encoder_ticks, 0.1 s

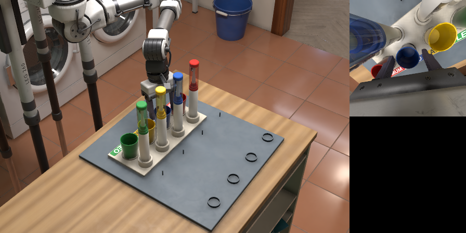R joints -70 94 88 135 92 82 135, 614 1 88, 15 -5 -99, -35 -94 0, 71. Torso joints 667. Base. Camera 1380 -975 1151, -45 61 -66, 81 59 -1
1255,3121,3048,3581,3092,2983,3584,71,667,0,0,2048

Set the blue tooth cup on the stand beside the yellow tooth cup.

1255,3127,3036,3580,3080,2988,3585,71,667,0,0,2048
